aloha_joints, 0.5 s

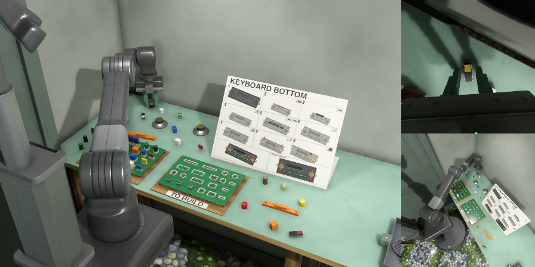R joints -31 86 13 0 80 1, 760 339 17, 0 0 -100, 50 -87 0, 28. Torso joints 496. Base. Camera -631 -663 1039, 72 40 -57, 47 -88 -2
[-0.535, 1.507, 0.235, -0.001, 1.395, 0.010, 0.26, 0.496, 0.000, 0.000, 0.000]

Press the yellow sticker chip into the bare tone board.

[-0.534, 1.512, 0.225, -0.001, 1.401, 0.010, 0.00, 0.496, 0.000, 0.000, 0.000]
